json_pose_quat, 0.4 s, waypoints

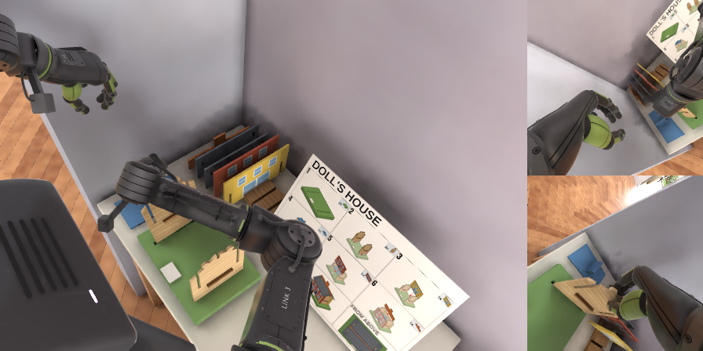R 426 130 948, 35 -32 -88, 45 88 -14, 1, tips 15 38 124, 24 55 125, 6 54 125, -10 42 56, -22 42 51. L 419 239 1182, 11 18 -98, -86 52 0, 18, tips 15 -30 125, 24 -63 125, 6 -63 125, -10 -41 66, -22 -39 60. Base. Camera 7 -214 1744, 56 16 -81, 36 -93 7
{"right": {"position": [0.426, 0.130, 0.948], "rotation": [0.214, 0.208, 0.946, -0.122], "gripper": 0.001, "thumb": [0.015, 0.038, 0.124], "index": [0.024, 0.055, 0.125], "middle": [0.006, 0.054, 0.125], "ring": [-0.010, 0.042, 0.056], "little": [-0.022, 0.042, 0.051]}, "left": {"position": [0.419, 0.239, 1.182], "rotation": [0.094, -0.488, 0.866, 0.053], "gripper": 0.018, "thumb": [0.015, -0.030, 0.125], "index": [0.024, -0.063, 0.125], "middle": [0.006, -0.063, 0.125], "ring": [-0.010, -0.041, 0.066], "little": [-0.022, -0.039, 0.060]}, "base": [0.000, 0.000, 0.000]}

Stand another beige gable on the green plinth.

{"right": {"position": [0.426, 0.132, 0.943], "rotation": [0.216, 0.209, 0.946, -0.119], "gripper": 0.000, "thumb": [0.016, 0.050, 0.120], "index": [0.022, 0.049, 0.123], "middle": [0.006, 0.048, 0.122], "little": [-0.021, 0.041, 0.051]}, "left": {"index": [0.024, -0.064, 0.125], "little": [-0.021, -0.039, 0.059]}}
